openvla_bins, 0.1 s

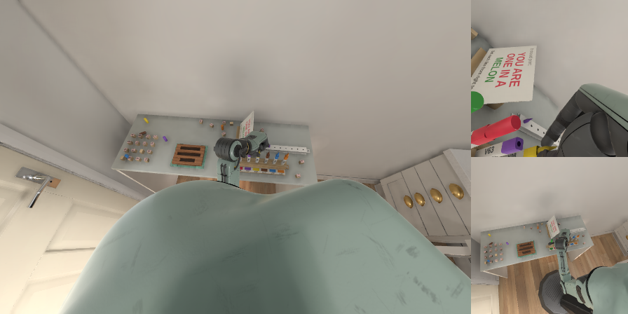R 110 -25 733, 40 48 78, 45 -85 28, 0, tips 19 42 149, 22 65 150, 8 53 79, -13 50 70. Base. Head -33 62. Camera 775, 0 -47 -88

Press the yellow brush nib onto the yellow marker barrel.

128 129 130 128 128 128 0 128 128 128 128 128 128 128 128 127 128 129 127 128 128 128 128 128
